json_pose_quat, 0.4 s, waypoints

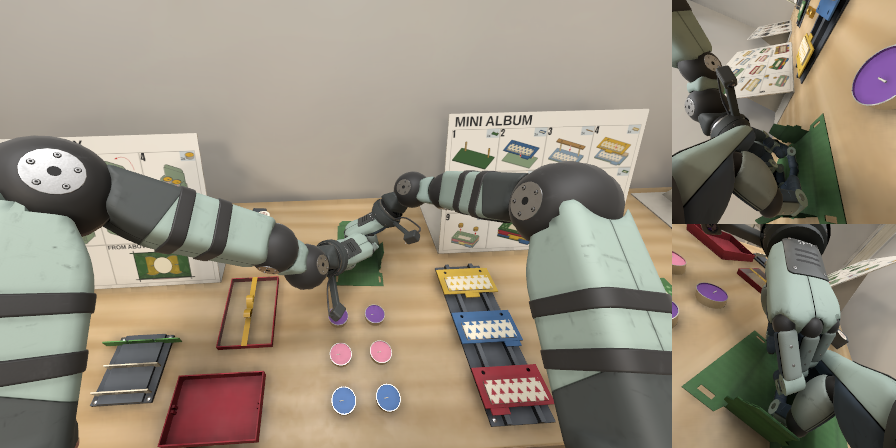R 536 -50 -3, -17 1 -99, 8 100 -1, 0, tips 15 33 89, 16 42 90, 5 37 55, -9 35 49. L 510 -44 24, 44 -2 -90, -49 83 -26, 16, tips 14 -19 91, 14 -60 92, 5 -37 63, -9 -34 55. Base. Head 0 46. Camera 134 0 525, 69 0 -72, 0 -100 0
{"right": {"position": [0.536, -0.050, -0.003], "rotation": [0.086, -0.039, -0.995, 0.000], "gripper": 0.000, "thumb": [0.015, 0.033, 0.089], "index": [0.016, 0.042, 0.090], "middle": [0.005, 0.037, 0.055], "ring": [-0.009, 0.035, 0.049]}, "left": {"position": [0.510, -0.044, 0.024], "rotation": [0.214, -0.281, 0.933, -0.075], "gripper": 0.016, "thumb": [0.014, -0.019, 0.091], "index": [0.014, -0.060, 0.092], "middle": [0.005, -0.037, 0.063], "ring": [-0.009, -0.034, 0.055]}, "base": [0.000, 0.000, 0.000], "head": [0.000, 0.801]}

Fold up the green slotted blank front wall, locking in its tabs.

{"right": {"position": [0.536, -0.051, -0.006], "rotation": [0.088, -0.040, -0.995, 0.001], "thumb": [0.017, 0.049, 0.079], "index": [0.020, 0.028, 0.080], "middle": [0.005, 0.038, 0.053], "ring": [-0.009, 0.036, 0.047]}, "left": {"position": [0.499, -0.044, 0.038], "gripper": 0.017, "index": [0.014, -0.060, 0.091], "ring": [-0.008, -0.034, 0.056]}}
